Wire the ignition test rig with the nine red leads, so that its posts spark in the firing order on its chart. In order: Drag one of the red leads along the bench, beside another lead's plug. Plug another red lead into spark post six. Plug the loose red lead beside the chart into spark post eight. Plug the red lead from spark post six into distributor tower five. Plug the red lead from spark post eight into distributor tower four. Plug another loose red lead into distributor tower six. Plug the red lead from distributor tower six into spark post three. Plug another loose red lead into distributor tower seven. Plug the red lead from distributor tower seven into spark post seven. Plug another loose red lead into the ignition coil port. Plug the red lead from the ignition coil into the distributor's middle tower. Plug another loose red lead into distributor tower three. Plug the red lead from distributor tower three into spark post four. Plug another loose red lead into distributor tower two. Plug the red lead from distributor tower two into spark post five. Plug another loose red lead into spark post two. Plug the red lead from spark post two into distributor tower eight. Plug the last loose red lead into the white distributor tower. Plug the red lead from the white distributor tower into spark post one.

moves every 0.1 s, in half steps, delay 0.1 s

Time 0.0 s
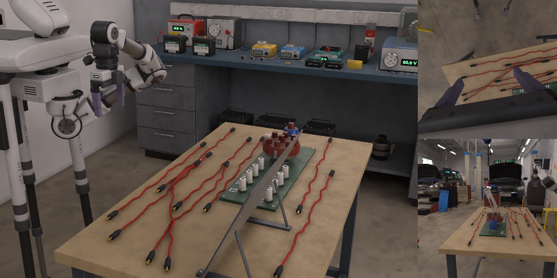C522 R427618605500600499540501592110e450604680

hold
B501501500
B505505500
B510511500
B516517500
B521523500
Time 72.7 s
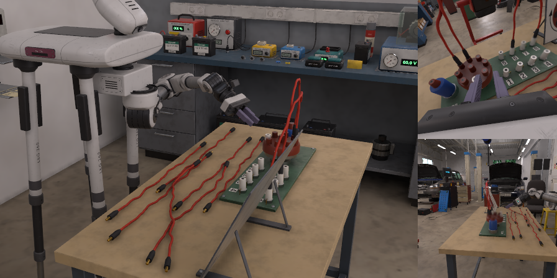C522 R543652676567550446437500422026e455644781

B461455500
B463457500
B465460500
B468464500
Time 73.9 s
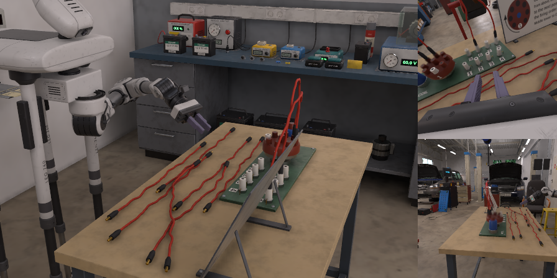C522 R500652656567550446437500422026e413644761

hold
hold
R510506512503506503500
R521512525507512504500e496500502
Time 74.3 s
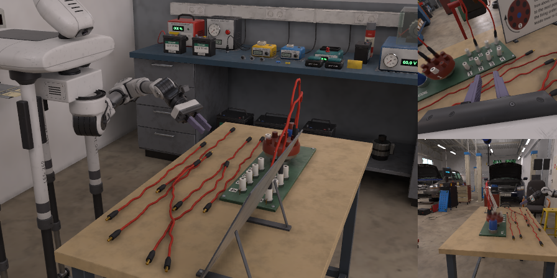C522 R500652656567550445437500422026e413644761

R528516534512518508500
R527516536516524509500
R527518538519530512500
R529514540520532510500
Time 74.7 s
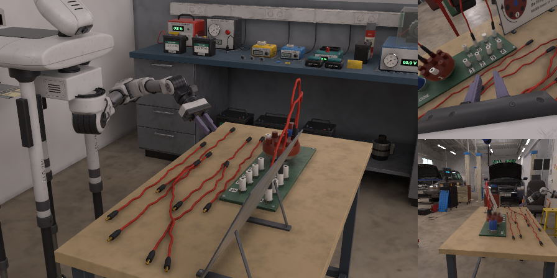C522 R506656663556559442427503432026e413645761

R529514540522534512500
R529516540522534512500
R529516543520534513500
R529516543522534512500
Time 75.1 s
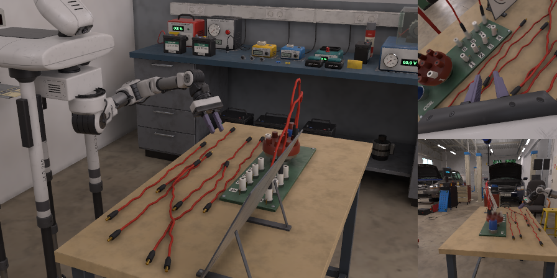C522 R511659671537571440413505451026e421646759

R532514545522534512500
R533516547525532512500
R538518554526530510500
R541520559529530510500
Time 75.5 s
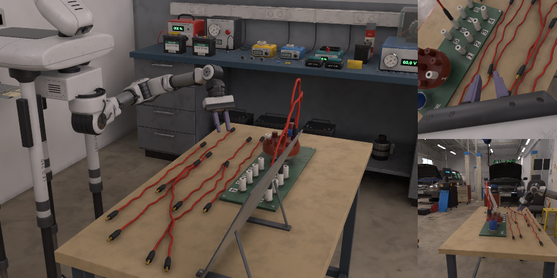C522 R517662680517582446404502473026e431643755

R548520566531528507500
R552520570534524504500
R557520574536522503500
R558522575537520501500
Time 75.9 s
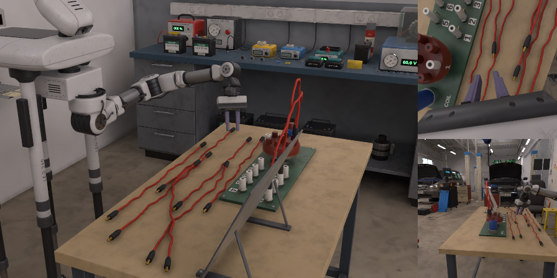C522 R527667694504593462400501492026e442637748

R558524575538520500500
R557524574538518497500
R554524571539518496500
R551524569539516493500
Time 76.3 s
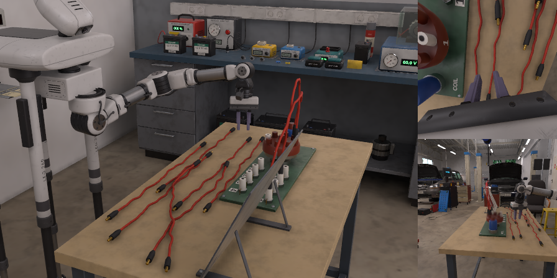C522 R538671708500599486400501506026e451631739

R549526564541516491500
R546526562539516490500
R545524558539516490500
R543522556539516490500
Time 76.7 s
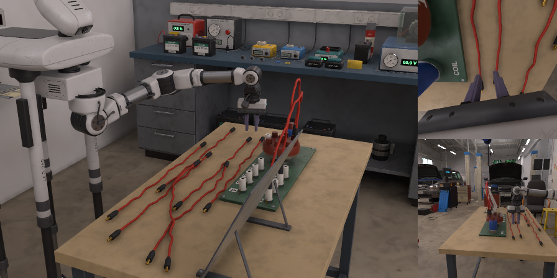C522 R547677721504599512402502518026e456629734

R542520552539516490500
R540520545539516490500
R536516538534514490500
R530514530527512492500
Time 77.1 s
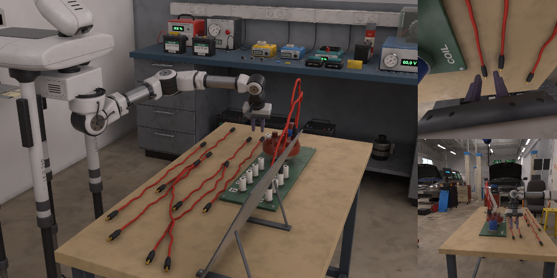C522 R555681731512592537404501529026e459628730

R519508520518508495500
R512506511514506497500
R506502505
R503502503
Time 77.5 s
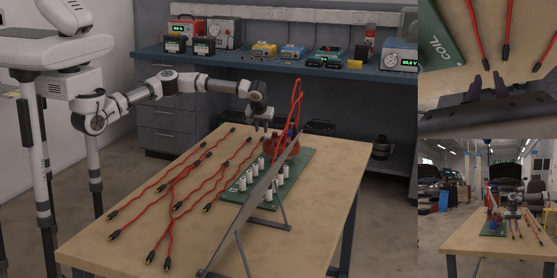C522 R558682735517587547406500534026e461629729

hold
hold
hold
R501518501
R502536504
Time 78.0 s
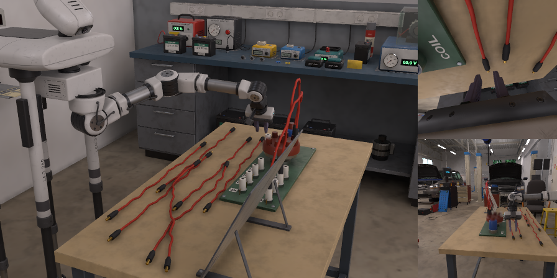C522 R558682735517587547406500534026e461629729

R503548508499502499500
R503542511
R505532513
R505522510
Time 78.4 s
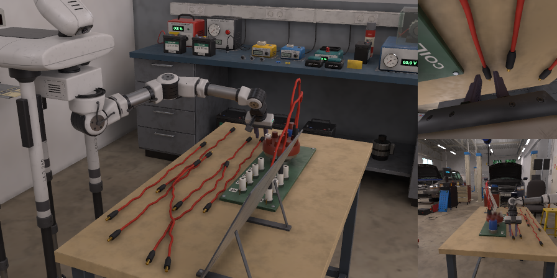C522 R559691737518587546406501535026e461632730

R503512506
hold
hold
R500500500499500501474
hold
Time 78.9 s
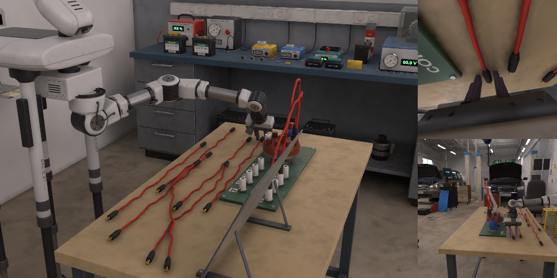C522 R559693738518587547406501535026e461634730

R501500499500500500500
hold
R500500500
hold
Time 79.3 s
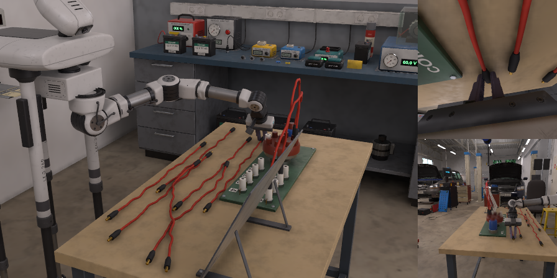C522 R560693738518587546406500535014e461634730

hold
hold
R500482497494496500500
R498462493489492500500
R496448483482484502500
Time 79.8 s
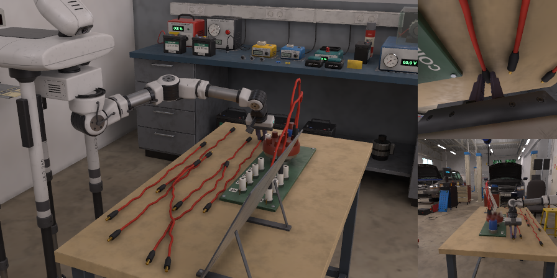C522 R560691737517588545406501533014e461634730

R496446472478480504500
R497446459472476504500
R495448452469474504500
R495450449469474504500
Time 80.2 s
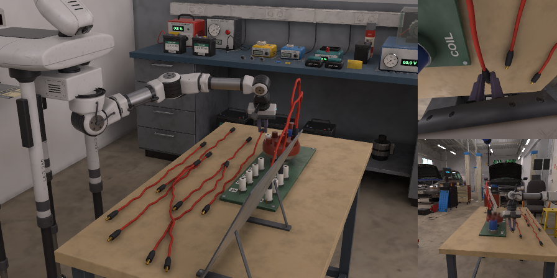C522 R559681731510595531402504519014e463630726

R495450446469474504500
R496452445468472503500
R495454444469470501500
R497456441470470500500
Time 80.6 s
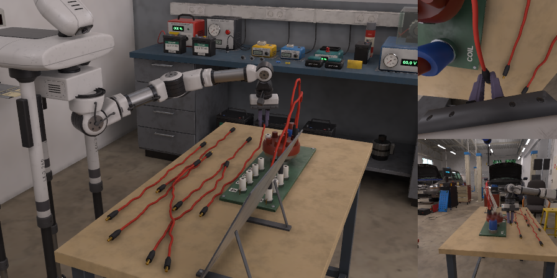C522 R558671721504599511400504499014e467628720

R496460439472470498500
R497464435472470496500
R497468432472468496500
R498472431473468494500
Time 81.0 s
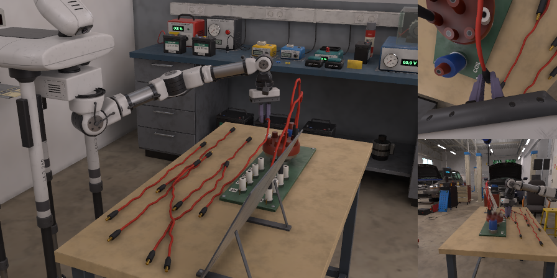C522 R557663708505600492403504478014e467626718

R498476431476466494500
R498480431478466491500
R500482429478466488500
R501486431478466488500
